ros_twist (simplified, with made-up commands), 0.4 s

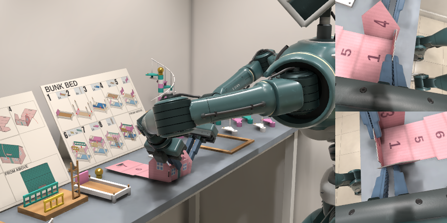R 427 -31 847, 13 69 -71, 99 -17 2, 12. L 426 67 852, -11 -64 -76, -98 17 0, 1. Base. Camera -176 1537 1409, 38 -89 -24, -92 -39 0

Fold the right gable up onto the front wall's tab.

right_twist: {linear: {x: 0.013, y: 0.031, z: 0.001}, angular: {x: 0.00, y: 0.00, z: 0.00}}
right_gripper: {position: 0.012}
left_twist: {linear: {x: 0.000, y: -0.001, z: -0.008}, angular: {x: 0.00, y: 0.00, z: 0.00}}
left_gripper: {position: 0.000}
cmd_vel: {linear: {x: 0.000, y: 0.000}, angular: {z: 0.000}}
